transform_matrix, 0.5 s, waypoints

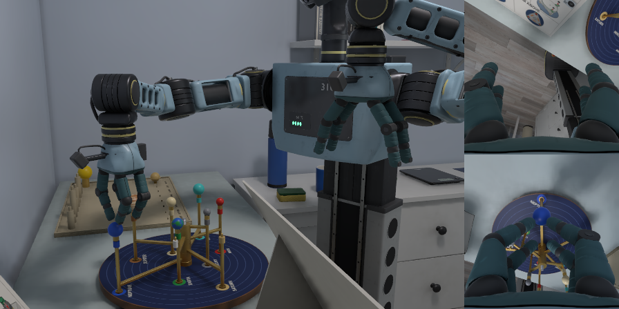R 599 -86 173, 0 0 -100, 3 -100 0, 13, tips 19 -16 131, 19 14 131, -19 16 131, -19 -14 131. L 371 263 307, 0 0 -100, 0 -100 0, 112, tips 19 66 131, 19 -66 131, -19 -66 131, -19 66 131. Base. Camera 1007 615 448, -69 -70 -21, -71 70 0
right matrix: 1.000 0.027 -0.004 0.599 0.027 -1.000 -0.003 -0.086 -0.004 0.003 -1.000 0.173; gripper: 0.013; thumb: 0.019 -0.016 0.131; index: 0.019 0.014 0.131; middle: -0.019 0.016 0.131; ring: -0.019 -0.014 0.131
left matrix: 1.000 0.000 -0.002 0.371 0.000 -1.000 0.000 0.263 -0.002 0.000 -1.000 0.307; gripper: 0.112; thumb: 0.019 0.066 0.131; index: 0.019 -0.066 0.131; middle: -0.019 -0.066 0.131; ring: -0.019 0.066 0.131
base: 0.000 0.000 0.000

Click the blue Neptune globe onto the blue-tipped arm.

right matrix: 1.000 0.027 -0.004 0.599 0.027 -1.000 -0.003 -0.086 -0.004 0.003 -1.000 0.172; gripper: 0.000; thumb: 0.019 -0.008 0.131; index: 0.019 0.004 0.131; middle: -0.019 0.008 0.131; ring: -0.019 -0.004 0.131
left matrix: 1.000 0.001 -0.001 0.372 0.001 -1.000 0.002 0.262 -0.001 -0.002 -1.000 0.307
base: 0.001 0.000 0.000
